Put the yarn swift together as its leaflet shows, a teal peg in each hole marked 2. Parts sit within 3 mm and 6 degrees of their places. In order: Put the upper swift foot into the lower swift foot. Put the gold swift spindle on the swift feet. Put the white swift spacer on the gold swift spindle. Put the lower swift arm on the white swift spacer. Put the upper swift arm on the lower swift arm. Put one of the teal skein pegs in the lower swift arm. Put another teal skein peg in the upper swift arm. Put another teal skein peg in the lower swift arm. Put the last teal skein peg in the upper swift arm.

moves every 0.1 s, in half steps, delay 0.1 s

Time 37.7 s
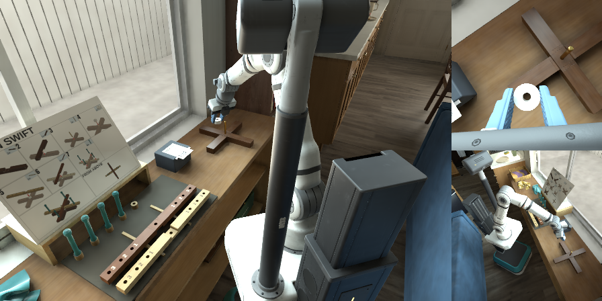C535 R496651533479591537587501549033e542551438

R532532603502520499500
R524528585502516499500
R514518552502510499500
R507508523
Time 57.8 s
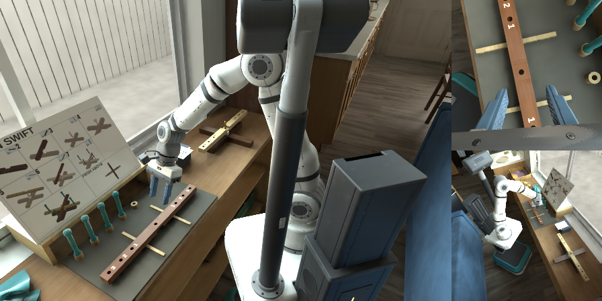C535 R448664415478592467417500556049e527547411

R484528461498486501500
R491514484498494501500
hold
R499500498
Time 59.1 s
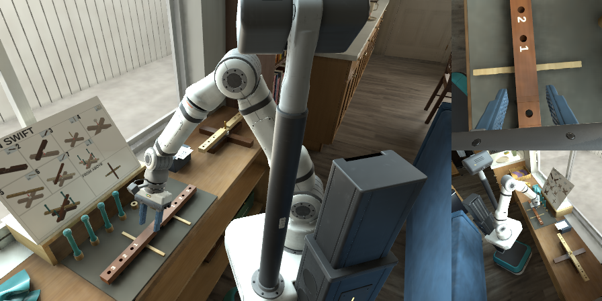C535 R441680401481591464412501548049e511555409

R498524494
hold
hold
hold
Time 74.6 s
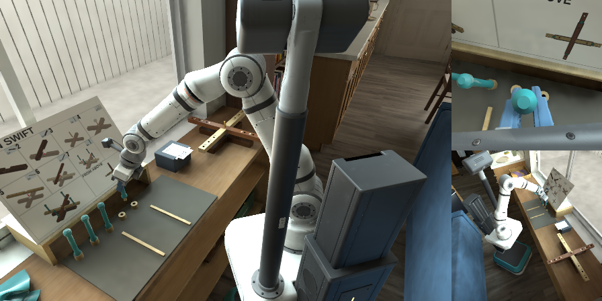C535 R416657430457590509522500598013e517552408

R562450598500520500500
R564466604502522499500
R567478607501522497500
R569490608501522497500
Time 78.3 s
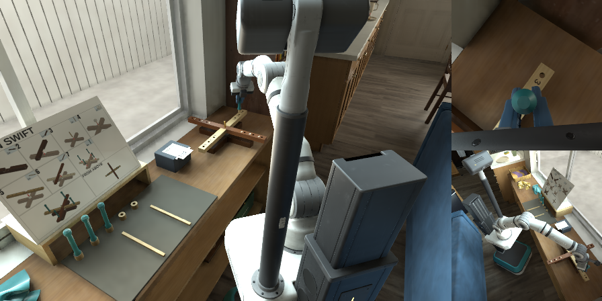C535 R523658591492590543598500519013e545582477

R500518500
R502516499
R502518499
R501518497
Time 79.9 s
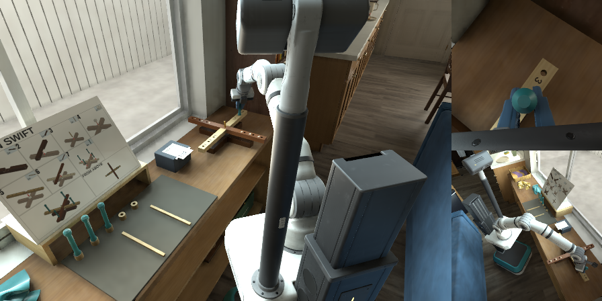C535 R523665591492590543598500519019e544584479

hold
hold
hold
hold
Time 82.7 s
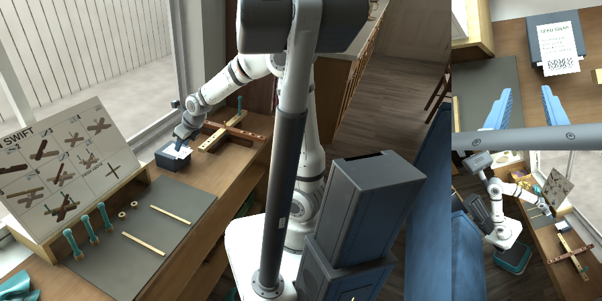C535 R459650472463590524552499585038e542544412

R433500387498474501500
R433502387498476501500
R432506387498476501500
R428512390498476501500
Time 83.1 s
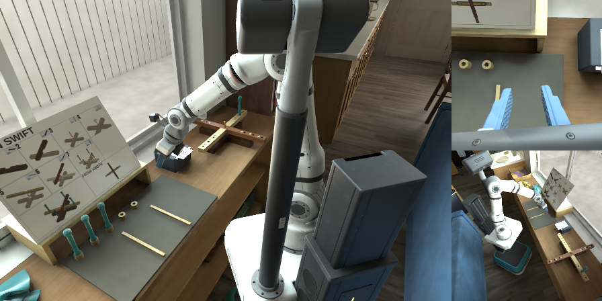C535 R446650448459589517536499593038e540544408

R425524393498478501500
R426534397498478501500
R425540400499478503500
R425544406499480503500
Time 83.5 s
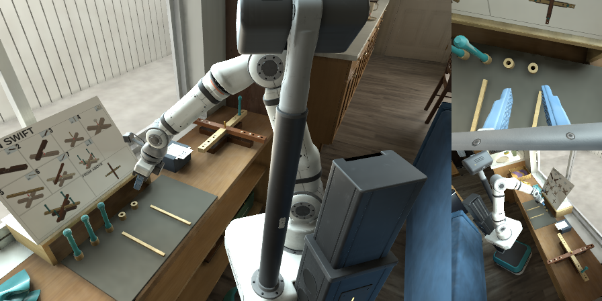C535 R431656425457590509520500598038e530546405

R433542418500482500500
R446536433500484500500
R466522458
R484510482498496501500
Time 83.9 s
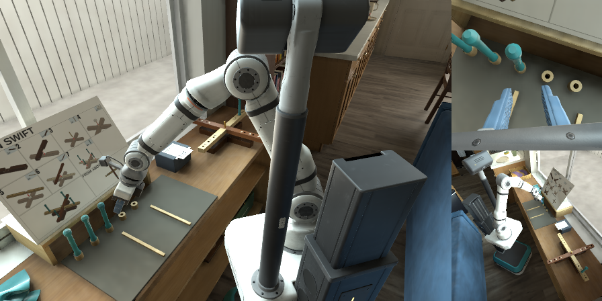C535 R418664409456590504508499600038e516551402

R494500495
hold
hold
hold
hold
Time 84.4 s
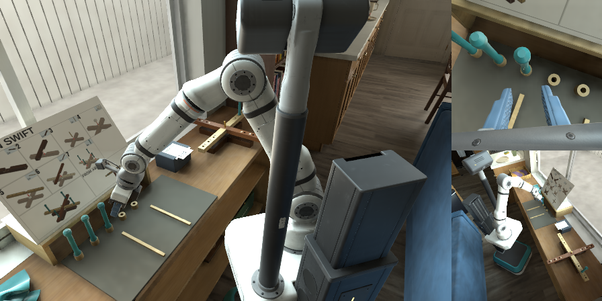C535 R417664408455589503507500600038e514552401

hold
R484514501
R466528500
R456540501
R454538502
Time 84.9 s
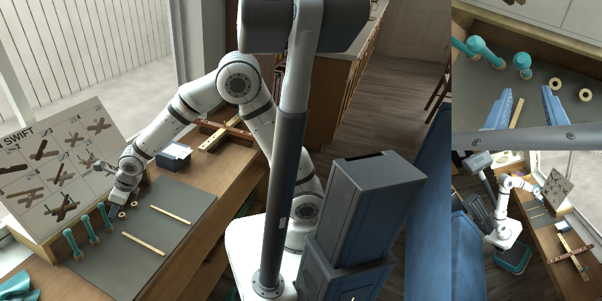C535 R413667408456590503507500600038e510554401

R459532502
R465526502
R482514502
hold
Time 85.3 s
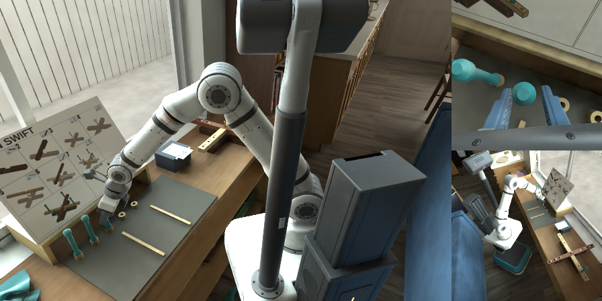C535 R405675409456590503507500600038e501561402

R500498500
hold
R500500500500500500462
hold
hold
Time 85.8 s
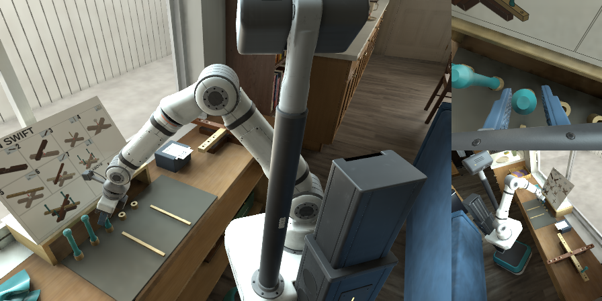C535 R404675409455589503507500600038e500561402

hold
hold
hold
hold
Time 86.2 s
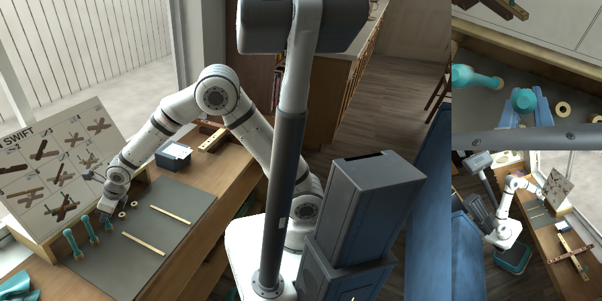C535 R404675409455589503507500600013e500561402

hold
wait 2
R500476500
R503452503
R514430517501504502500
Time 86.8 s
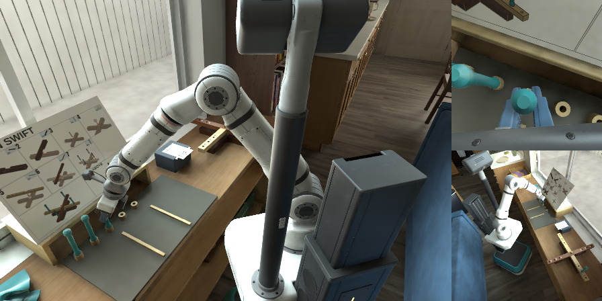C535 R404674409456590503507500600013e501561402

R526422538500508500500
R539420559500512500500
R551426576500516500500
R556436587500518500500
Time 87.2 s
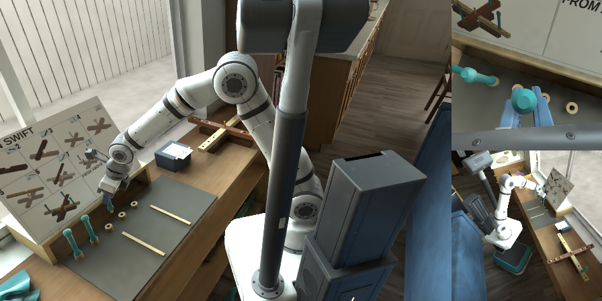C535 R409658416455589505512500599013e512553404

R557448595499518498500
R557464602501520497500
R556478606502522499500
R557490610502522499500
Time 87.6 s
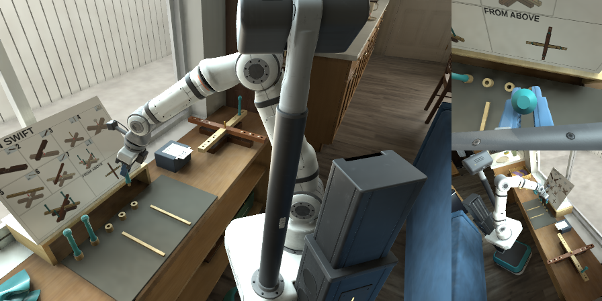C535 R421646436457589511525500597013e525548408

R556498613500522500500
R554500613500522500500
R552500614502520499500
R550500614502520499500
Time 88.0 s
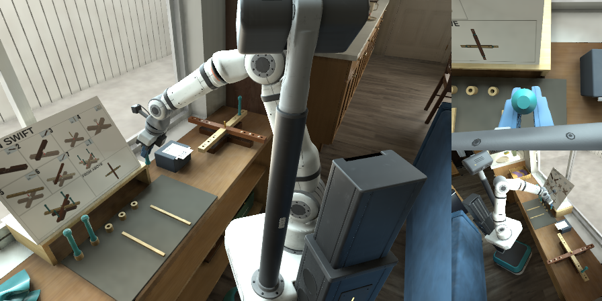C535 R433645459459589518540501591013e530547413

R549502617502522499500
R549500617501522497500
R546500615499522498500
R542500617500520500500
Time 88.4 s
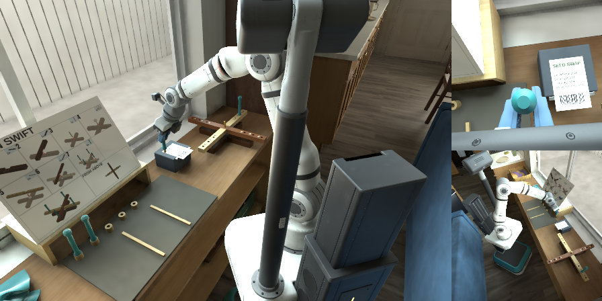C535 R444645484462589524554500584013e531548420

R541502619502520499500
R541502617502522499500
R539500618502522499500
R537498618502520499500
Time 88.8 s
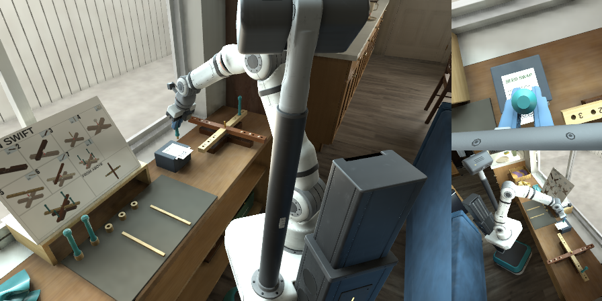C535 R453645509466590529566500575013e530551431

R535500619500520500500
R533504620500520500500
R533506620502520499500
R530514618502520499500
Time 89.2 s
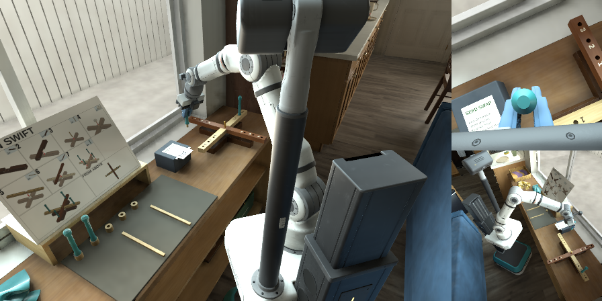C535 R461645535471590533576500564013e528558444

R528520617502518499500
R524530616503518501500
R520536613503518501500
R515536596500516500500
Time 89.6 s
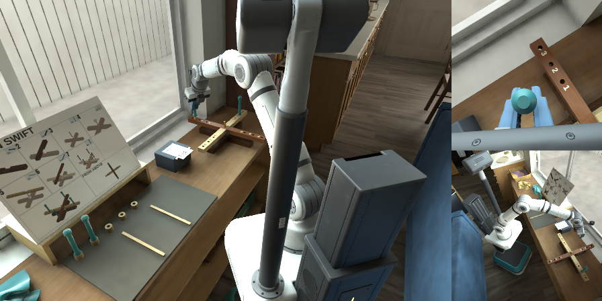C535 R467650560477590537585500553013e525571460

R511530576500512500500
R506518546
R504508520503504501500
R501500504
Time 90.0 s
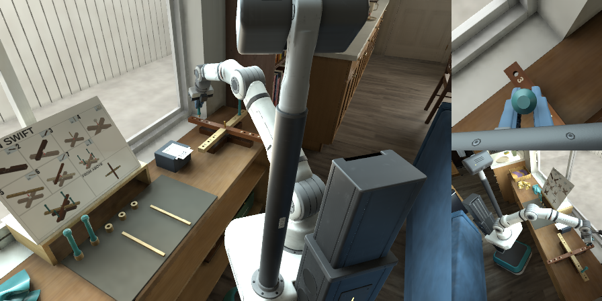C535 R470656577480590539589500546013e523584472

hold
hold
hold
hold
R498512501
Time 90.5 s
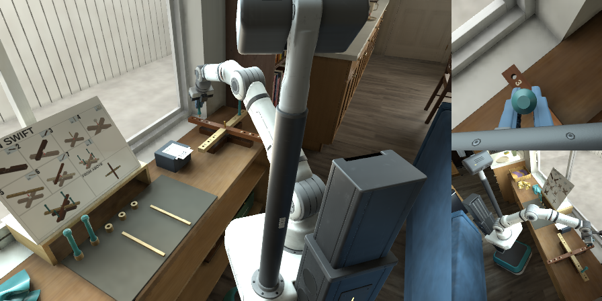C535 R470656577480589540589500545013e523585472

R497522499500498500500
R497526499
R499520498
R500518500
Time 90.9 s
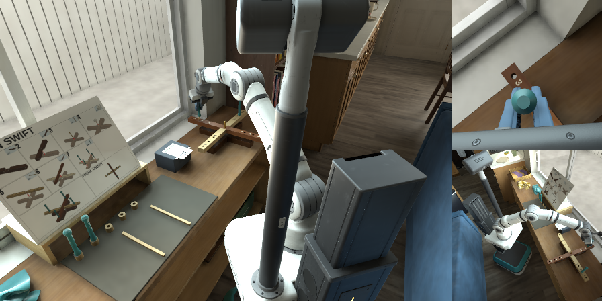C535 R470660577480589540589500545013e522586473

R500518500
R500518500
R500516500
R500510500
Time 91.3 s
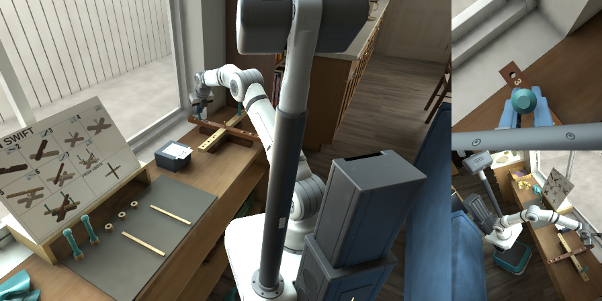C535 R470664577480589540589500545013e522587473

hold
hold
R502498499499500498525
hold
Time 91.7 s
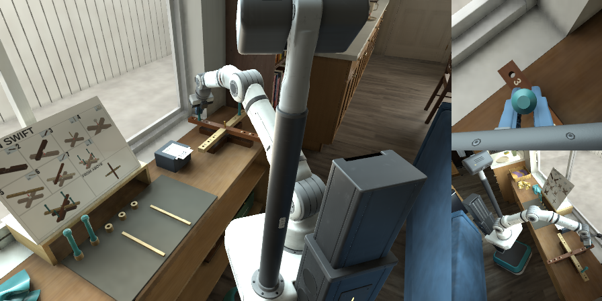C535 R470665577480589540589500545013e522587474

hold
hold
hold
hold
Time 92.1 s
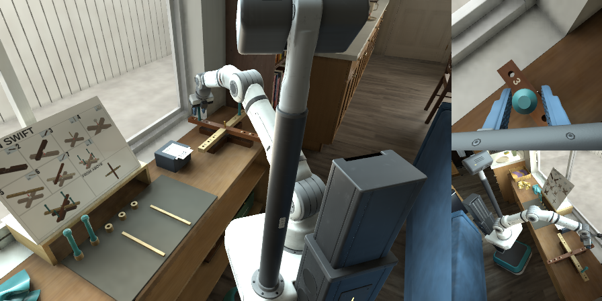C535 R470665577480590540589499545038e522588474

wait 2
R503478491
R508452479
R508426460500498500500
R505422442500494500500
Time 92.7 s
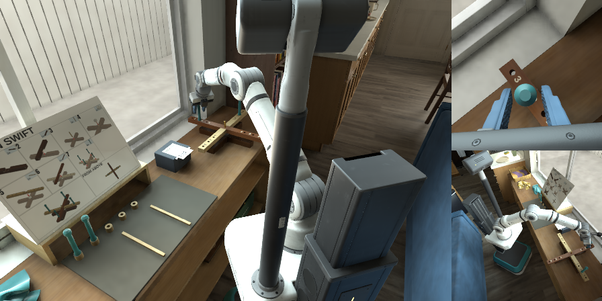C535 R471660575480590540589499545038e523584471

R488448414500488500500
R470480390498482501500
R461498380497478499500
R461500382499478498500
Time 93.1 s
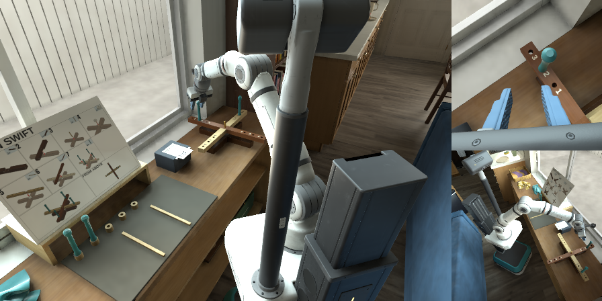C535 R468650558477590538585500553038e526569458

R461500380500478500500
R461500380498478501500
R461500380498478501500
R461500380497478499500
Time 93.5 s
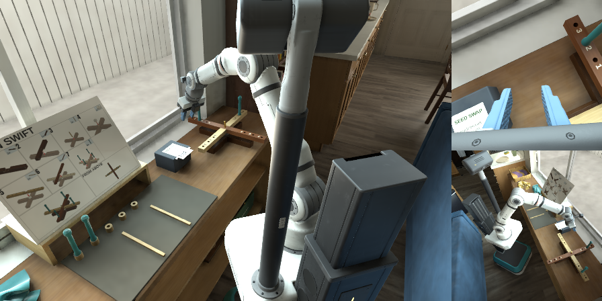C535 R460650532471590534575499566038e526559444

R461500380497478499500
R461500380497478499500
R461500380498478501500
R461500380500478500500
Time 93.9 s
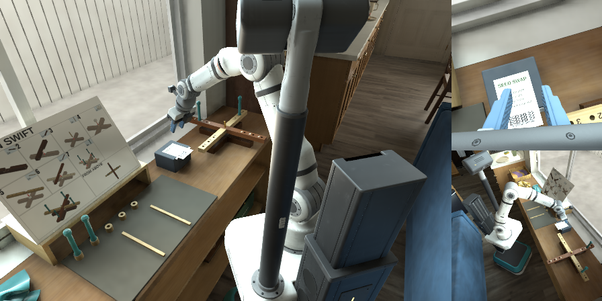C535 R451650506467590528564499577038e528552431

R461500380500478500500
R461500380497478499500
R461500380497478499500
R461500380498476501500
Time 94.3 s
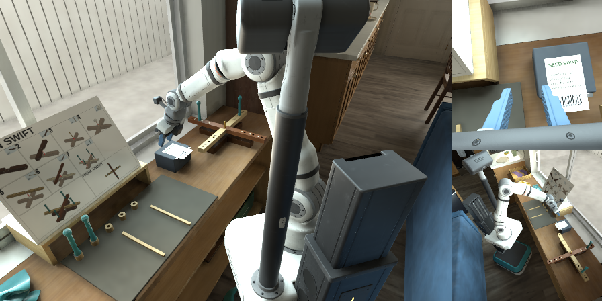C535 R443650481463590522550499586038e529549421

R461498380498476501500
R463498380497478499500
R461500380499478498500
R461502380500478500500
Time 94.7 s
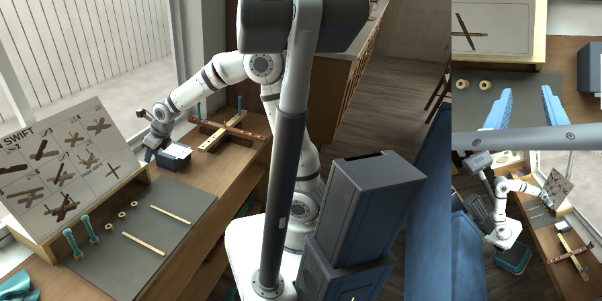C535 R434650455460590515535500594038e529547412

R459508381498478501500
R455516382498478501500
R452524385498478501500
R451532390497480499500
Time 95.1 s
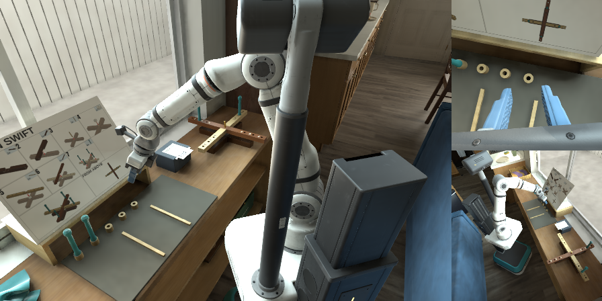C535 R426651429459591509520499598038e526547406

R448540395497480499500
R448546399500480500500
R453542410500484500500
R461534428498488501500
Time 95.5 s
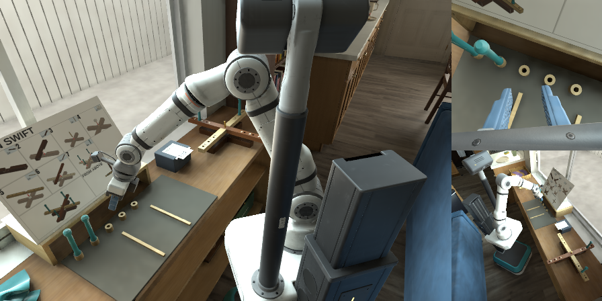C535 R415660407459591503505499600038e515552401

R476520457498492501500
R490510482
R496500495
hold
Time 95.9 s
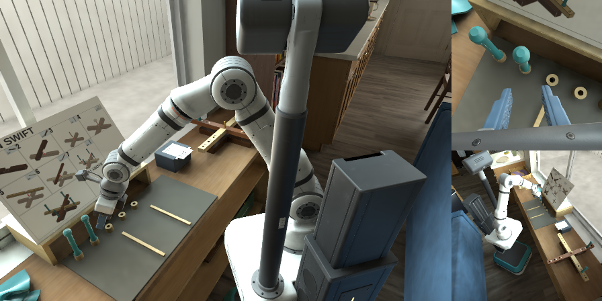C535 R410665396459591500499500600038e508555397

hold
hold
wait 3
R501500502
hold
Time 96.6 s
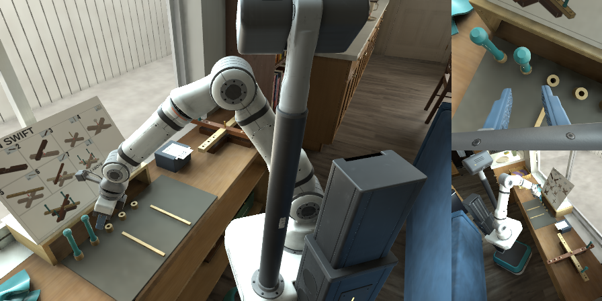C535 R409665396458591500499500600038e508555397

hold
hold
R483514499
R468528497
R455538497
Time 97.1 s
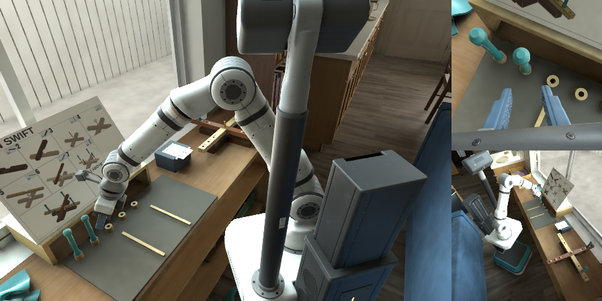C535 R408665396458591500499500600038e507556397

R453536498
R458534498
R466528500
R483514499
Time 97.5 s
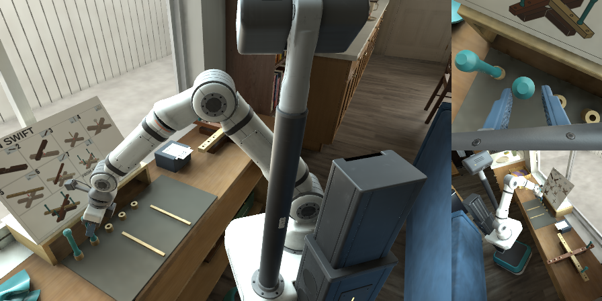C535 R399674396459591500499500600038e497563397

hold
R500498500
hold
R500500500500498500462
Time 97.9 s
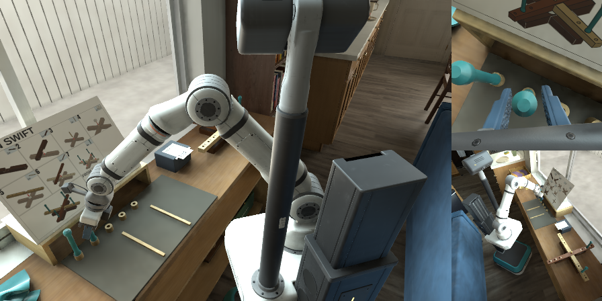C535 R397675396458591500499500600038e495565397

hold
R500500500500500500500
hold
hold
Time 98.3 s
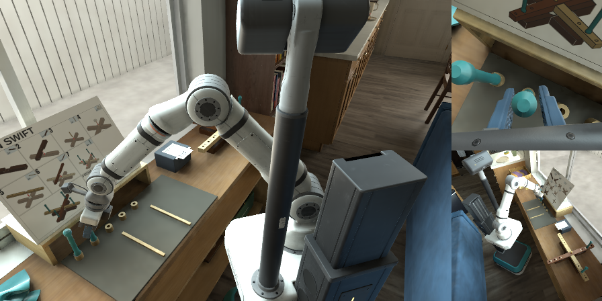C535 R396675396458591499498500600026e495565397

hold
hold
hold
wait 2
R500476500
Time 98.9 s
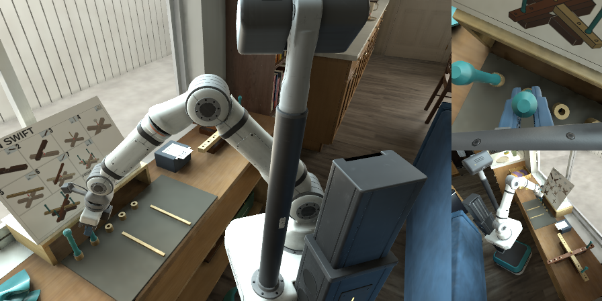C535 R396675396458591499498500600013e495565397

R503452503
R514432519500504500500
R525424540500510500500
R540422561500514500500
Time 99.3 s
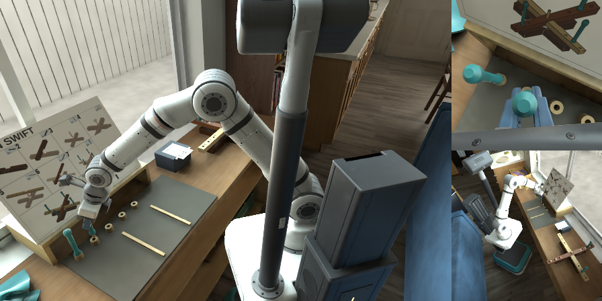C535 R398667397458591500499500600013e499561397

R550426574500518500500
R556436587500520500500
R560446592499520498500
R564462597501522497500
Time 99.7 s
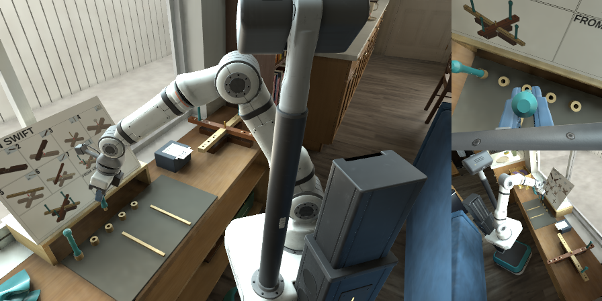C535 R408651412458591505512500599013e513553402

R567478601502524499500
R567490603502524499500
R568496605500524500500
R570500604500524500500
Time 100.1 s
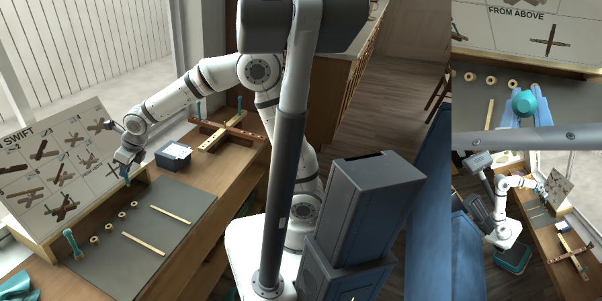C535 R422645433460591512528500596013e525548407

R570502604501524497500
R570500604501524497500
R568502605502526499500
R570500604502526499500
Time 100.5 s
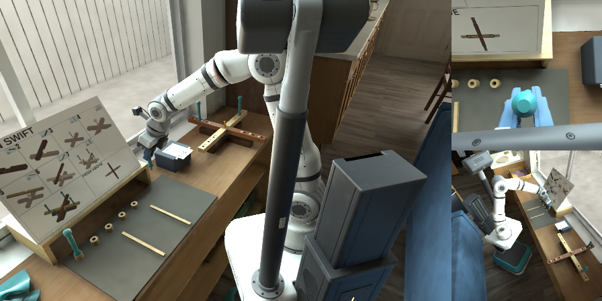C535 R437645455463591518544500590013e532546411

R569500602502524499500
R570500604500524500500
R568500605500524500500
R568502605501524497500
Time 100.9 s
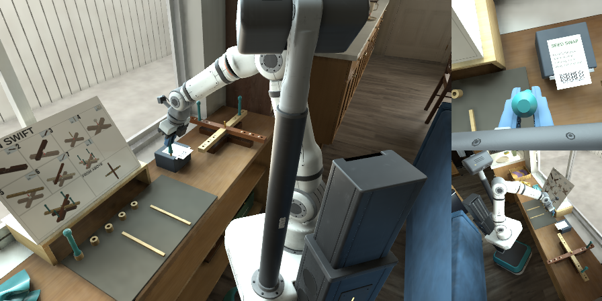C535 R452645477466591525560501580013e537545415

R570506604501524497500
R570514604502524499500
R569520602502524499500
R566530599502524499500
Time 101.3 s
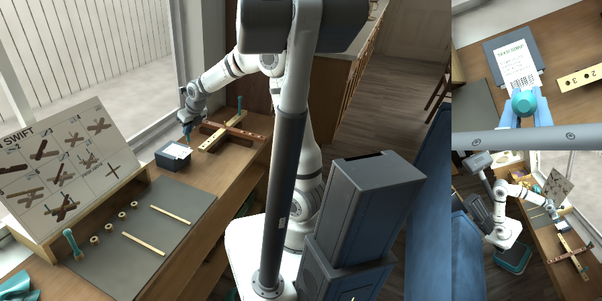C535 R467646499471591530573500569013e538547422

R563538596502522499500
R555538583500520500500
R544534566500516500500
R527522540
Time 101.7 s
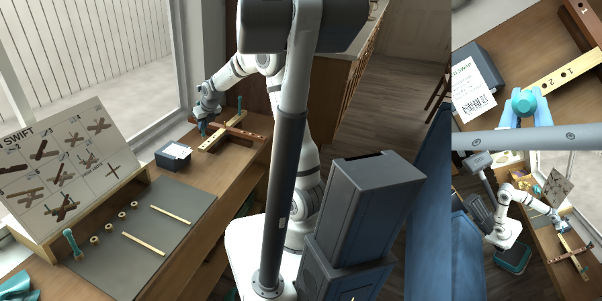C535 R480654519477591534583501556013e537550433

R512510517501504497500
R504502505
hold
hold
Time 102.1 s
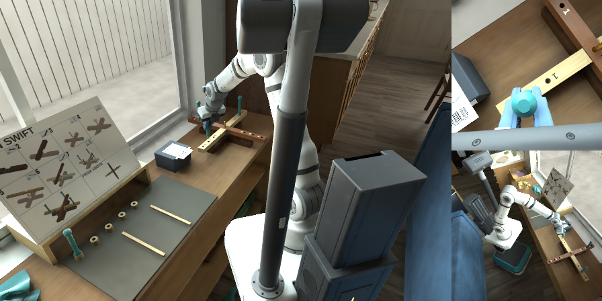C535 R484657524479591535585499552013e536552437

hold
hold
R500510500
R500522500
R500524500
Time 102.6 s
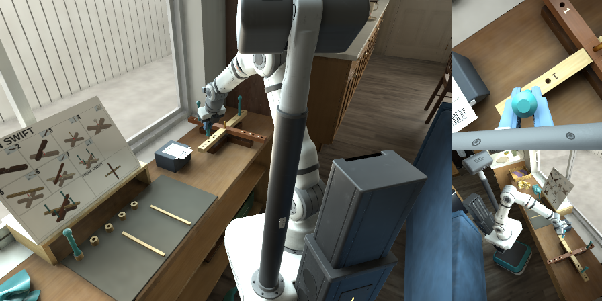C535 R484658524479591536585499552013e536552437

R500520500
R500518500
R500518500
R501518497
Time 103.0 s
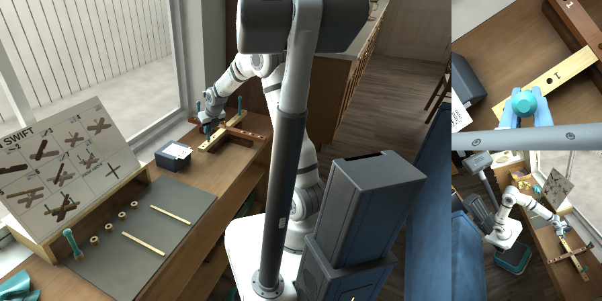C535 R484663525479591535585499552013e535553439

R501516497
R500510500
hold
hold
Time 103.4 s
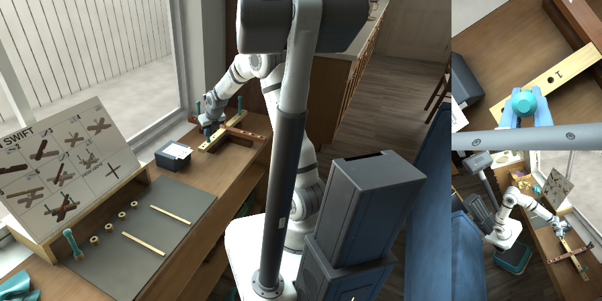C535 R484665524479591536585499552013e534554441

R500500500500500500525
hold
hold
hold
R500498500
